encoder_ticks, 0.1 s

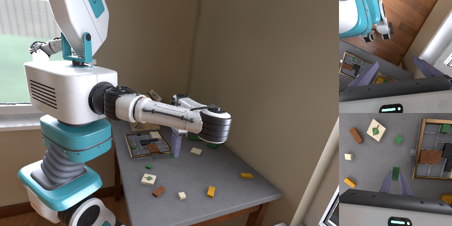R joints 89 81 -95 132 -94 86 -88, 320 -329 65, 0 -1 -100, 66 75 -1, 23. L joints 126 64 -85 134 128 -105 75, 260 239 272, 0 0 -100, 0 100 0, 128. Torso joints 347. Base. Camera -354 -678 548, 81 48 -35, 54 -84 9
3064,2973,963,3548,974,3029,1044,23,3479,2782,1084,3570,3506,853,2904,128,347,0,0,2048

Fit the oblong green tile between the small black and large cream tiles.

3072,2833,960,3518,981,3021,1143,14,3483,2782,1082,3569,3509,853,2903,128,346,0,0,2048
